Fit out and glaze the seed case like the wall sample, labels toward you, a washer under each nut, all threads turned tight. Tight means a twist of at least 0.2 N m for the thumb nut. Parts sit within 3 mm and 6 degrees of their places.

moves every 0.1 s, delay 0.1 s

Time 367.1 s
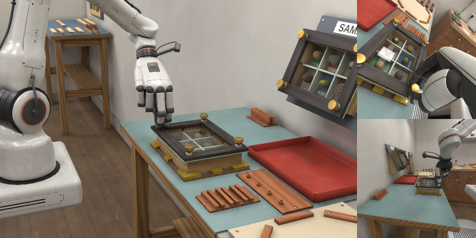C520 R489615578500600500530500404016t519549675i534584677m509588678r486558581l469559574e417502537

R499500499500517500500
R499500499500514501500
hold
R499500499501501500500
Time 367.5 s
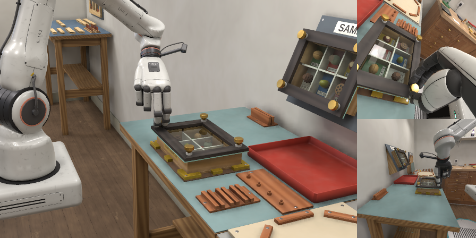C520 R488615578500600500513500401015t519549675i534585677m508587677r486560579l469560572e420503540

Rt509517495i498491497r500501500
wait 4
Rt510516495
hold
hold
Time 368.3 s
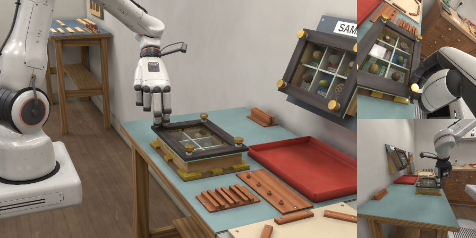C520 R488615578500600501514501401015t519549675i534585677m508586677r486561579l469560572e420503540

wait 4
Rt511517495i497490497
hold
hold
hold
Rt502515495
Rt500511497i498493498m500492497
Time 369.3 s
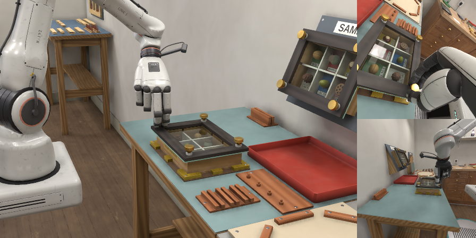C520 R489615577500600501513501401014t527550675i533584677m508586677r486561579l469560572e420503540

R499499499500500500500t500503499i500498499m500498499
R498498499500498500500t500499500i500501500m500501500
R498498499500495500500t500499500i500502500m500501500
R499499499500488500500t500498500i500502500m500502500
R499499499500471500500t500498500i500502500m500502500
